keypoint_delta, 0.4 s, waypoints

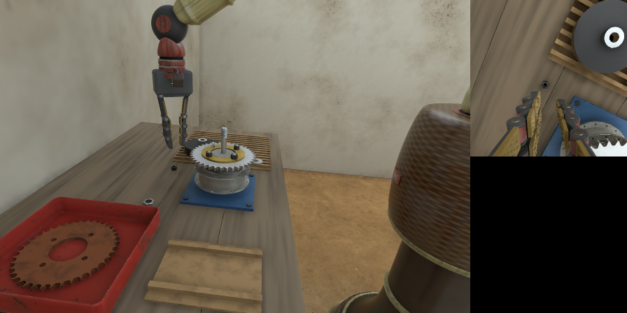R -146 256 682, 2 100 -1, 92 -2 39, 22. Camera 356, 2 40 92, 100 -6 0

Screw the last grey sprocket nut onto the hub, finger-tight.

R494576508494500503496501499
